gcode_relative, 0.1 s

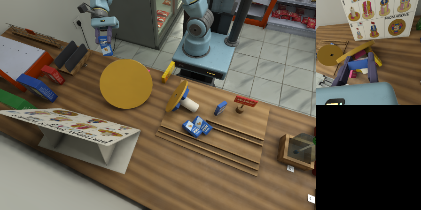R 461 -316 1100, 84 32 -43, 32 -94 -8, 38. Base. Camera 888 171 1604, -42 -25 -87, -40 91 -7

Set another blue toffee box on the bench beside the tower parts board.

G91 G1 X0.6 Y0.4 Z8.2 A0.0 B0.0 C0.0 S28.4
